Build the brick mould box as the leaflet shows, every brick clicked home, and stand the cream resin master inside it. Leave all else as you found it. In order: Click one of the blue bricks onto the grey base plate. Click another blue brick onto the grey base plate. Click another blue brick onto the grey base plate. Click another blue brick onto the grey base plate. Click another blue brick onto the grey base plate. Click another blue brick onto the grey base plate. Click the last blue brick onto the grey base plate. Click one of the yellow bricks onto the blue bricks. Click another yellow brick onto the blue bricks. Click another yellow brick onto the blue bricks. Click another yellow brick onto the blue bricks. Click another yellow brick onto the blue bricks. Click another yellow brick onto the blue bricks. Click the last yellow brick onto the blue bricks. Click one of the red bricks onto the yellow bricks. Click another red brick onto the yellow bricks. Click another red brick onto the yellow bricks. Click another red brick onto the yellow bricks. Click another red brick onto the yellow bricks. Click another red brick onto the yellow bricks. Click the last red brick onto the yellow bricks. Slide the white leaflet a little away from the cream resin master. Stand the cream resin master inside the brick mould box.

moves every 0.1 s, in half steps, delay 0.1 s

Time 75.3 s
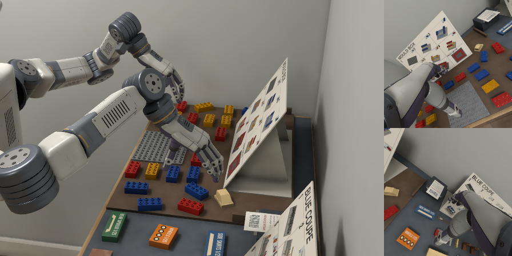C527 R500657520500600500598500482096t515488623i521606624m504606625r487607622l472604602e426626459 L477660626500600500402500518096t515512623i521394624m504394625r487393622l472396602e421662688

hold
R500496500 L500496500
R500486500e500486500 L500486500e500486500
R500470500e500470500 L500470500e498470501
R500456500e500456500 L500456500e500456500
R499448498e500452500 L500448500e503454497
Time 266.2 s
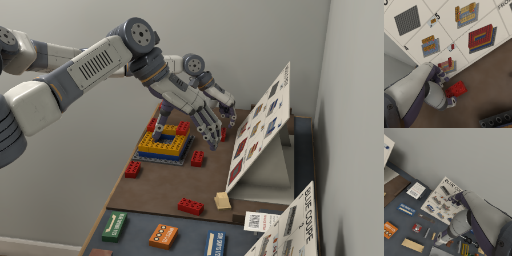C527 R496624496500600500598500482096t515488623i521606624m504606625r487607622l472604602e422591435 L527700664500600500401500516028t515483624i515424625m507456574r490460566l479461559e424646652

L501526502
L500534500500498500500
L500532500t500494500i500505500
L500524500t500490500
L500512500t500496500i500505500
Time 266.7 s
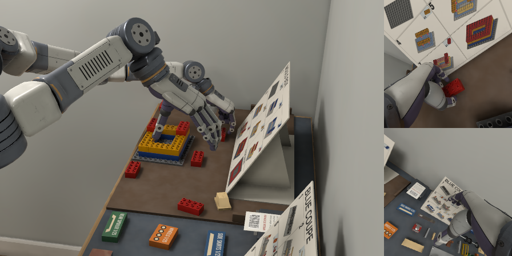C527 R496624496500600500598500482096t515488623i521606624m504606625r487607622l472604602e422591435 L527706664500600500401500515024t515481624i515426625m507456574r490460566l479461559e425648650

Lt500497500i500505500
Lt500497500i500505500
Lt500497500
Lt500501500i500502500
Lt501488497i502514496m500500499r500500499l500500499
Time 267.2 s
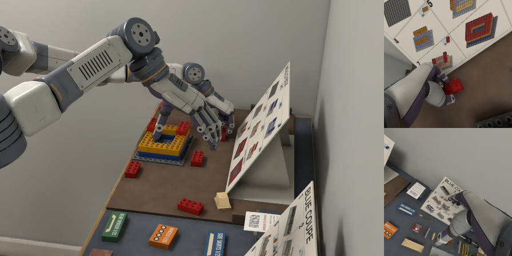C527 R496624496500600500598500482096t515488623i521606624m504606625r487607622l472604602e422591435 L527707664500600500401500515016t515475624i515431626m507456574r490460566l479461559e425649650

Lt503476492i504525491m500500497r500500497l500500497
Lt503471490i504527489l501500497
L500494500i504526490m500500497r500500497
L500466500t502473491m500500497r500500497l501499498e494482515
L499436498t502475492i504524491m500500497l501499498
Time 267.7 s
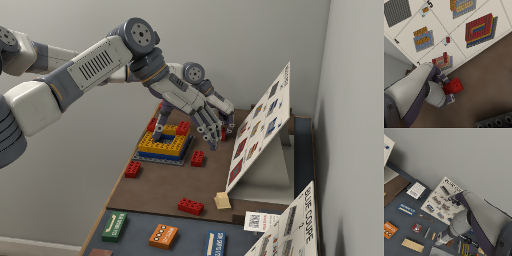C527 R496624496500600500598500482096t515488623i521606624m504606625r487607622l472604602e422591435 L527707664500600500401500515014t515474624i515434625m507456571r490460563l479461556e425649650

L483426488t502477493i503522492m500500497r500500497l500500498
L465438472499502498500t502480494i503520494m500500497r500500497l500500498
L446440458t502482495i503517495m500500497l500500498
L437440450500504500500t502484496i503516496m500500497r500499497l500499498
L431452445t501485496i502515496m500500497l500499498
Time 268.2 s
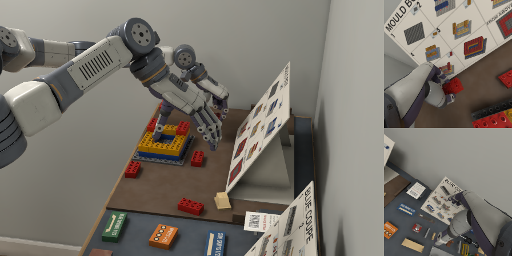C527 R496624496500600500598500482096t515488623i521606624m504606625r487607622l472604602e422591435 L519690658501600500401501516014t515474624i515433625m507456566r490460559l479460553e415642660

L428470442498504501500t501486497i502514496
L427488441498504501500m500499498r499499499l500499499
L428498442498504501500t501486497
L431506445498504501500
L437508450i502513496r500498499
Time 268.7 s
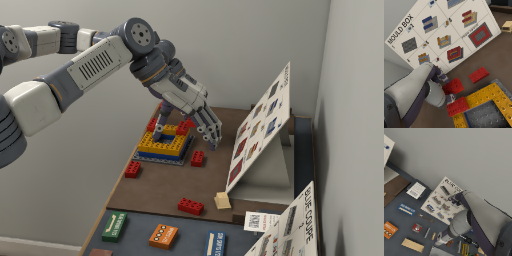C527 R496624496500600500598500482096t515488623i521606624m504606625r487607622l472604602e422591435 L501685643501600501402500519015t515475624i515433625m507455563r490458556l478458551e400631671

L449510459498502501500
L462510469498502501500
L478518482t502484496i502514496
L492522493t502483496i502516496
L500516500t502483495
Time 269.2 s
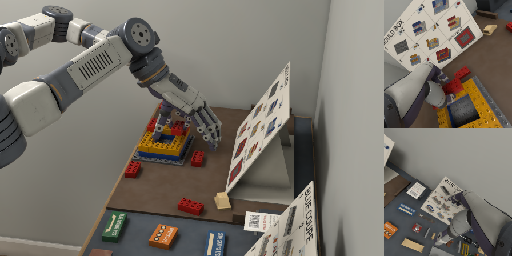C527 R496624496500600500598500482096t515488623i521606624m504606625r487607622l472604602e422591435 L491688634500600500402500521015t515475624i516433625m507455563r490457556l478458551e395621674

L501508502
Lt502485496i502515496
Lt502487497i502514496
Lt501488497i502513496
L498502501t501489498i502512497
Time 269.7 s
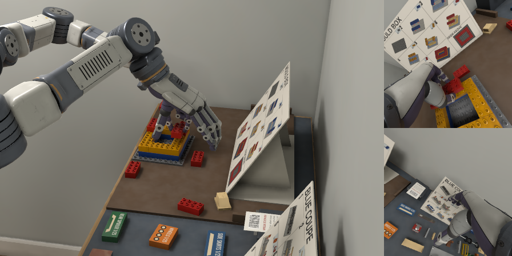C527 R496624496500600500598500482096t515488623i521606624m504606625r487607622l472604602e422591435 L491689634500600500402500521015t516474624i515433625m507455563r490457556l478458551e395622674

L497510503502500499500i501512497
L495516504t501486496i502514496
L498522504
L499522506t501487496i502513496
L502524506t501486496
